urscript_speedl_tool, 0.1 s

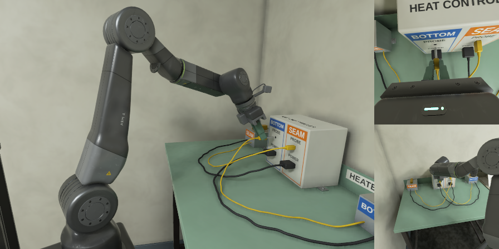R 269 227 764, 49 87 9, 17 0 -99, 13. Camera 355, 0 24 97, 100 0 0

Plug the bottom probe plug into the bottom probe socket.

speedl(in_tool([0.047, -0.004, 0.031, 0.00, 0.00, 0.00]), a=5)
rq_move(255)
